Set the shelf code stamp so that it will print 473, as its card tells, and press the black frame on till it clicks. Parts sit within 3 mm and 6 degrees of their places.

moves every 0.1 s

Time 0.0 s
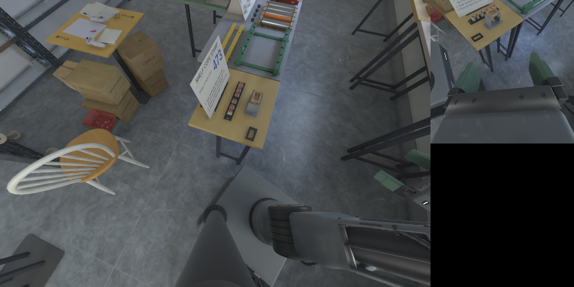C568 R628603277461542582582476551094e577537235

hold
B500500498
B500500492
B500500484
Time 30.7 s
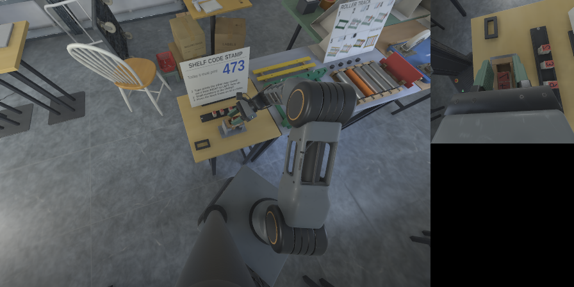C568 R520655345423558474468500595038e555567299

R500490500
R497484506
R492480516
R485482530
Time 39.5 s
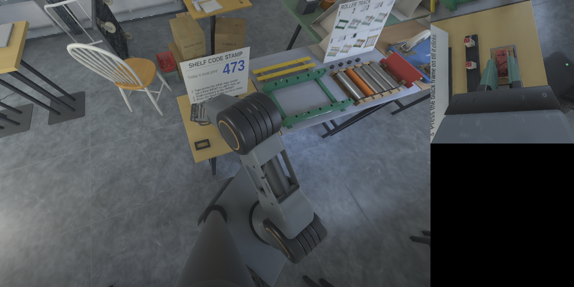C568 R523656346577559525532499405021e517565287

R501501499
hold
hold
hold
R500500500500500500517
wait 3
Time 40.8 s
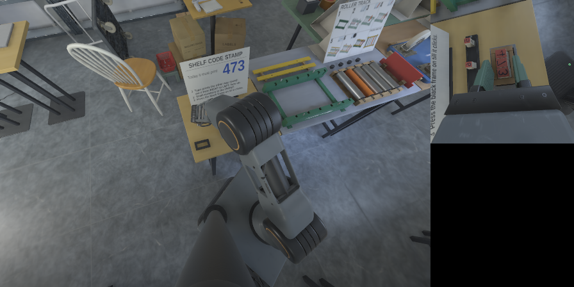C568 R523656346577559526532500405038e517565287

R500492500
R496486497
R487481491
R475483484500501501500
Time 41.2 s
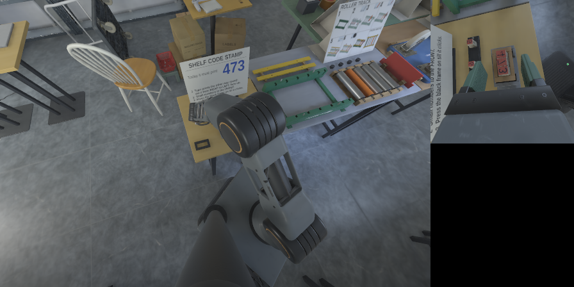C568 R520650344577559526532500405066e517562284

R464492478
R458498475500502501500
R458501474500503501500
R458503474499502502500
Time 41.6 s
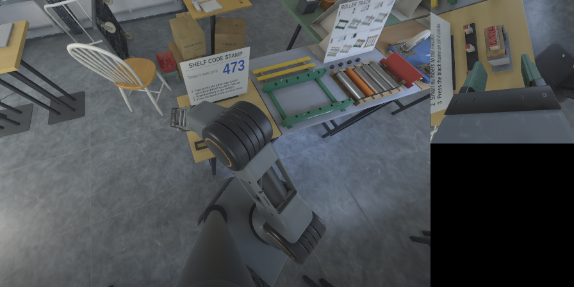C568 R503648334576560524529501404066e509562278

R458506474499502501500
R462516477
R471531482500500501500
R482539488500500501500
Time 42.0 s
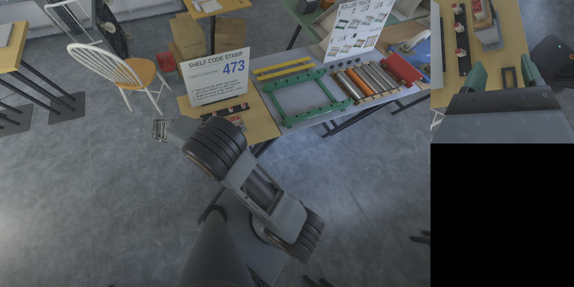C568 R488653325576561522528500404066e500570275

R492541495
R498535499
R501523500
R501512500
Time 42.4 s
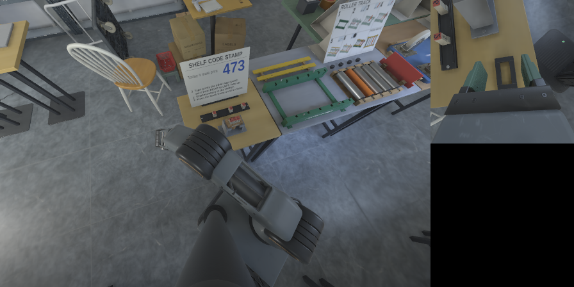C568 R485669322576561522528500404066e495579277

hold
R500501500
hold
hold
R501503500
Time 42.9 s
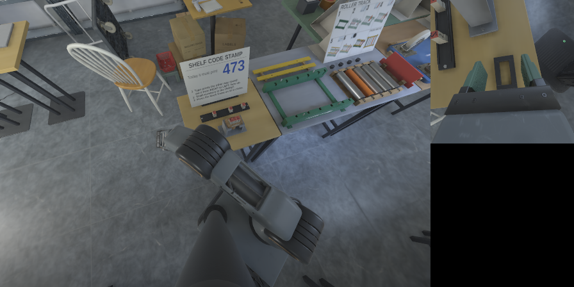C568 R485671322576562522528500404066e494580277

R502507500
R503512501
R502515501
R501513500
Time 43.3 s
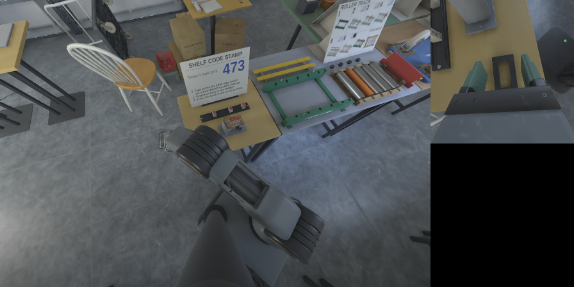C568 R486676323576561522527500404066e493583278

R501510500
hold
R500501500
R500500500500500500470
hold
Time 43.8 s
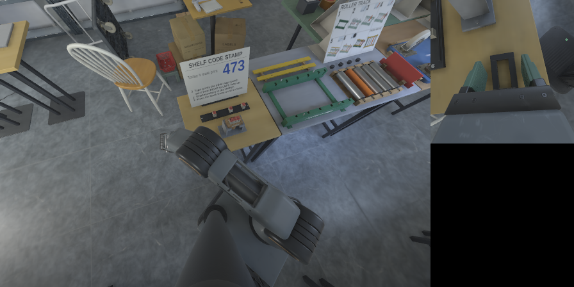C568 R486679323576562522528500404066e493585279

R500500500
hold
hold
hold
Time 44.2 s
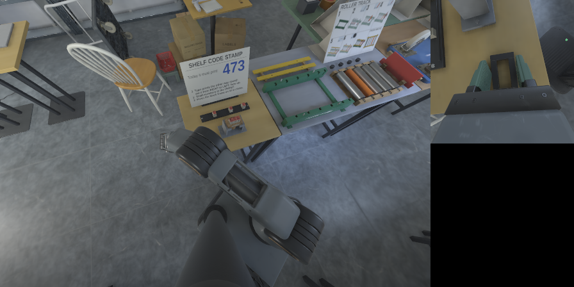C568 R486679323576561522528500404047e493585279

hold
hold
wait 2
R500493500
R500484500
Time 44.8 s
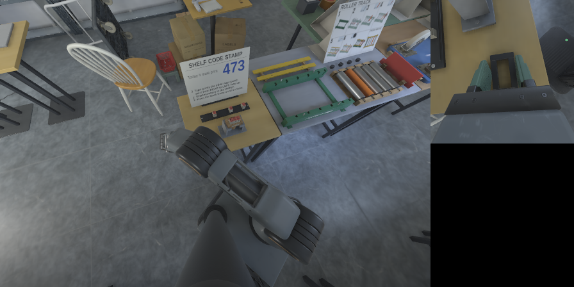C568 R486678323576561522528500404047e493584279

R500471500
R500459500
R503451502
R509449505498500499500
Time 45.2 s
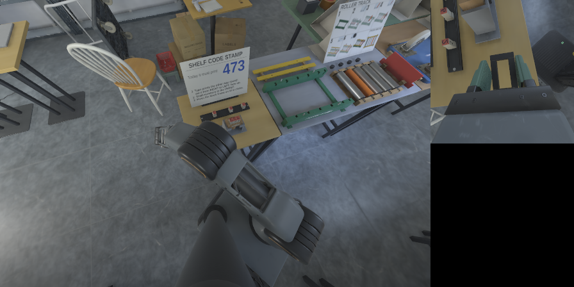C568 R486661323575562522528500404047e498573276

R522459513496500498500
R534471522495499498500
R542485527492498497500
R546495529491498497500
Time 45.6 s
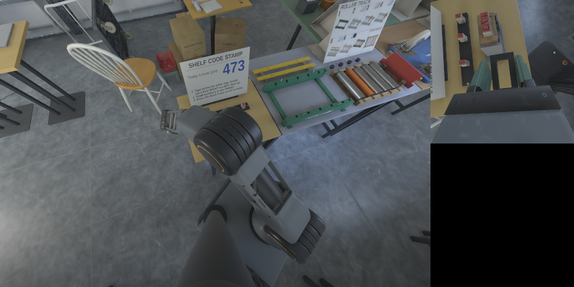C568 R497648330576562519529494405047e508563278

R547501529492498497500
R547502529494499498500
R544501527496499499500
R538502523
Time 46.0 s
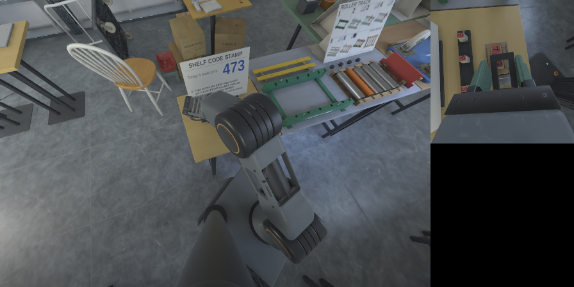C568 R520648344578561513531481407047e517563285

R526506515
R513509508
R504506503
hold
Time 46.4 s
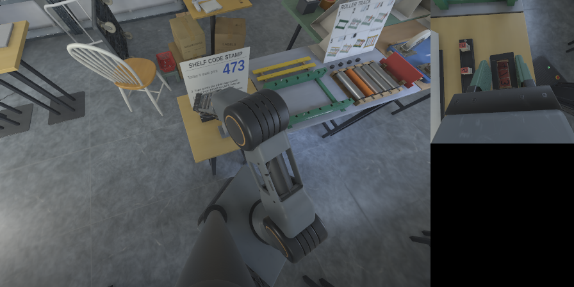C568 R527651349578560514531481407047e520564288

hold
hold
R500503501
R500504501
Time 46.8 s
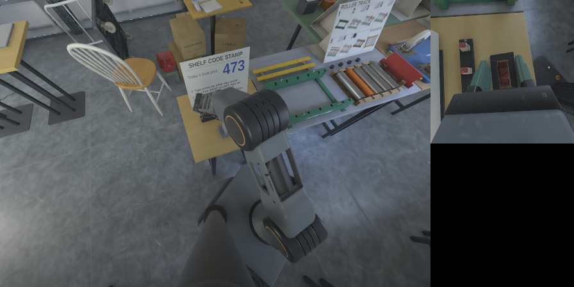C568 R527651349578560514531481407047e520565289

R500505501
R500505500
R501504499
R501502498502500501500
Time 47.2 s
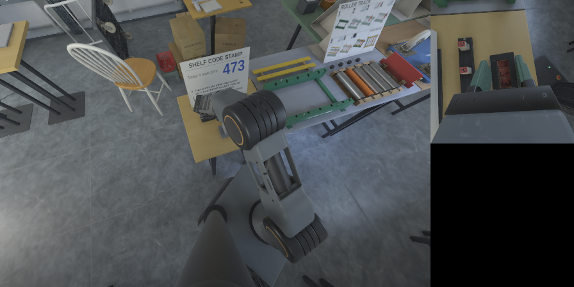C568 R527653349578560514531481407047e520566289

R501501498506500502500
R501501498509500503500
R500503498510500503500
R500504499510499503500
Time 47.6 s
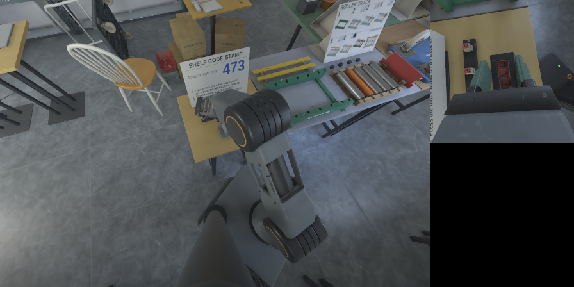C568 R527653348576561520531491405047e520563288

R500506499507499503500
R501507499
hold
hold
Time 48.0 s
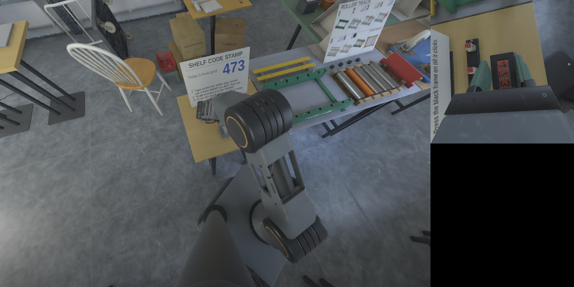C568 R528655348575562525532500405047e520562287

hold
hold
hold
R500503500
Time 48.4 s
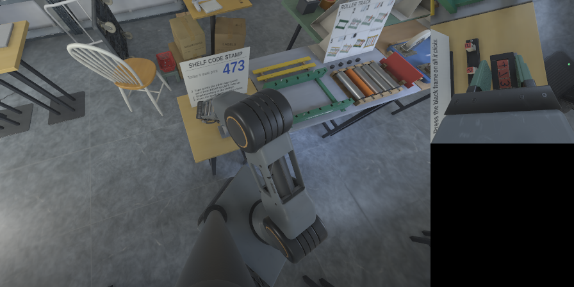C568 R528655348574562525532500405047e520562287

R500506500
R500507500
R500506500
R500508500
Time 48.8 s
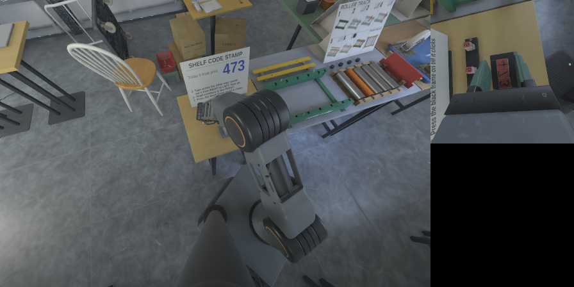C568 R527657348575561526532500405047e520564288

R500510500
R500512500
R501513500
R501513500499500501500
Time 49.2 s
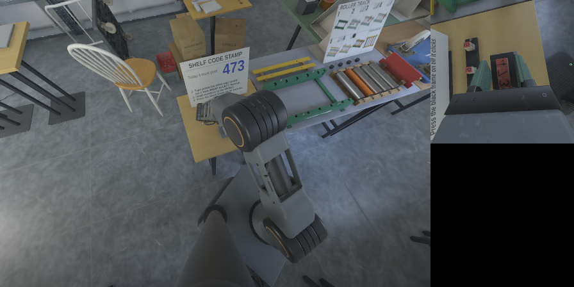C568 R527657349575561526532501405047e519564289

hold
R501509500
R501505500
R501502500
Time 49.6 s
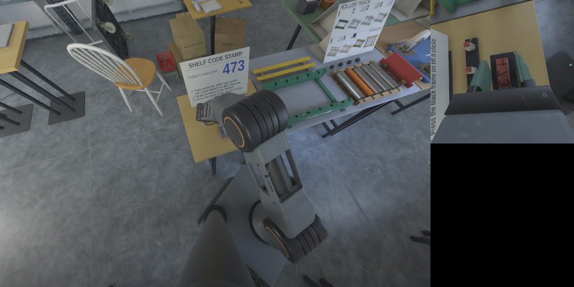C568 R527657348575561526532501405047e519564288

R501500500
R501498500
R501497500
hold
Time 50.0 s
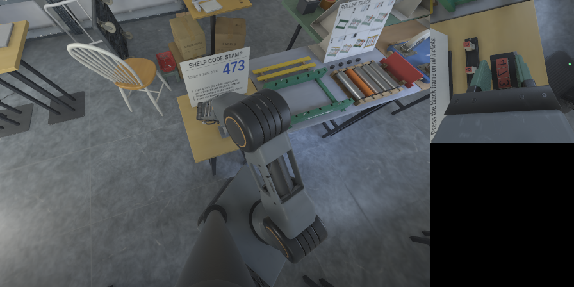C568 R527656348574562525532500405047e520563287

hold
hold
R500501500
R500502500500500500519
R500502500
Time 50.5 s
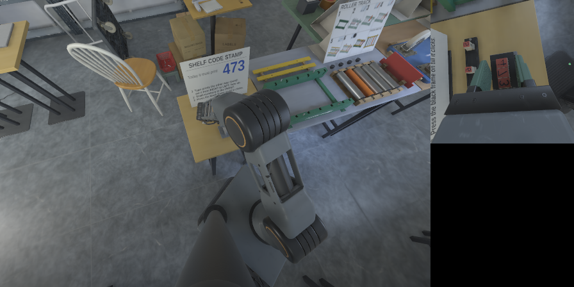C568 R527657348574562525532500405047e520563287

R500501500
hold
hold
hold
R500499500
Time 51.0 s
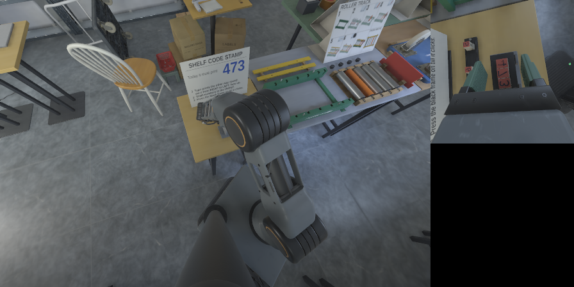C568 R527657348574562525532500405066e520563288

R500493500
R499485499
R496472496
R491461491
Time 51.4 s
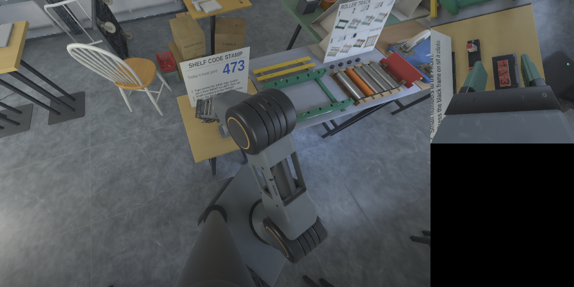C568 R527650347574562525532500405066e521559284

R486458486
R484461484
R487472487500501499500
R492483492
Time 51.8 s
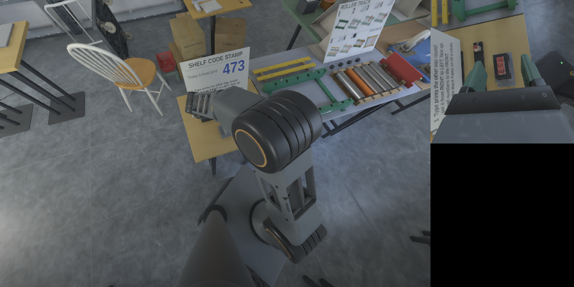C568 R521635342574562526532500405066e523551275

R497492497
hold
R500500499
hold
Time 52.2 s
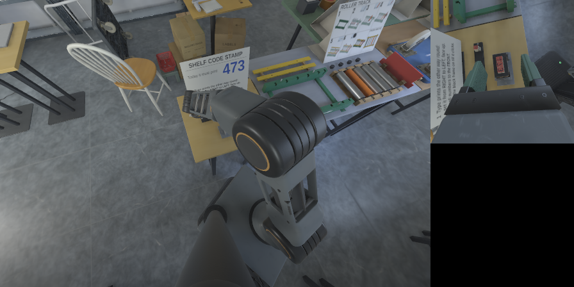C568 R520632340575562525532500405066e523550274

R500500500
hold
hold
hold
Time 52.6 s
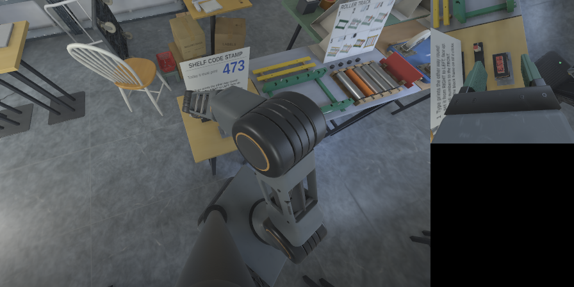C568 R520632340575561525532500405066e523551274

hold
hold
hold
hold
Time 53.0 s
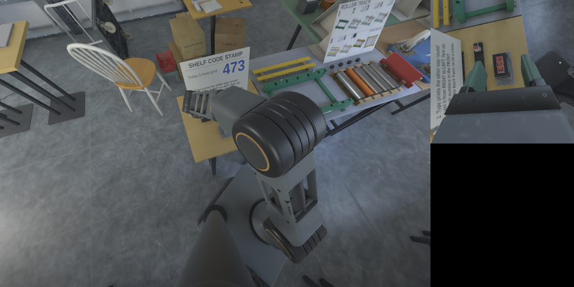C568 R520632340575561525532500405066e523551274

done
